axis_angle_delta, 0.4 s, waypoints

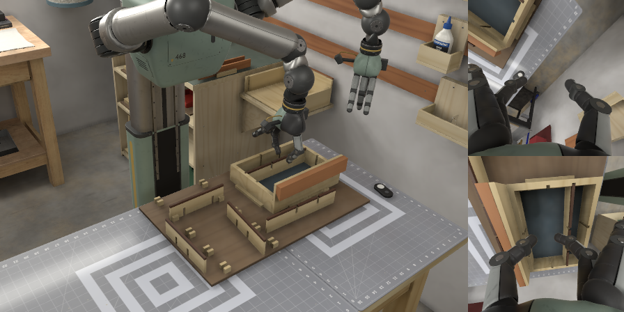R 505 43 139, -9 -1 -100, -100 1 9, 28, tips 0 -24 144, 23 102 129, 0 22 146, -23 100 131. L 515 339 230, 0 1 -100, -55 84 0, 63, tips 0 42 145, 23 -100 131, 0 -39 147, -23 -103 129. Base. Camera 1341 -826 890, -65 54 -54, 62 79 4

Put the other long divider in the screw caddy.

right position: 9.8 -11.5 -1.3; rotation: 0.53 0.23 -0.82 1.6; gripper: 2.8; thumb: 0.0 0.0 0.0; index: 0.0 0.0 0.0; middle: 0.0 0.0 0.0; ring: 0.0 0.3 -0.3
left position: 0.0 0.1 0.0; gripper: 6.4; thumb: 0.0 0.1 0.0; index: 0.0 -0.3 -0.3; middle: 0.0 0.0 0.0; ring: 0.0 0.0 0.0
base: 0.0 0.0 0.0
